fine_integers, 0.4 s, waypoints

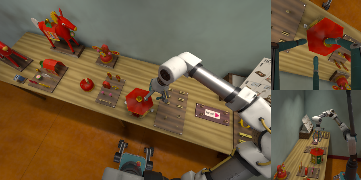R 522 -23 262, 0 14 -99, 15 98 14, 59, tips 0 -36 199, 31 18 199, -31 18 199. Base. Camera 247 8 935, 40 10 -91, 23 -97 0
52198,-2320,26234,-2347,-31124,-2261,5917,0,-3599,19920,3119,1789,19942,-3107,1820,19905,0,0,0

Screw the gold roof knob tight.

52217,-4164,26434,-2337,-31057,-2521,5903,0,-3613,19920,3128,1813,19941,-3118,1837,19902,6,95,-1
